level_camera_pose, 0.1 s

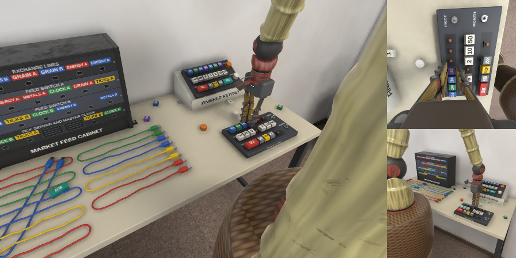R 228 520 672, 0 100 -1, 51 0 -86, 23. Base. Camera 570, 2 65 76, 100 -3 0
R557630418500600499551500414023 B500500500

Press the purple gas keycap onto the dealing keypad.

R557630418500600499551500414032
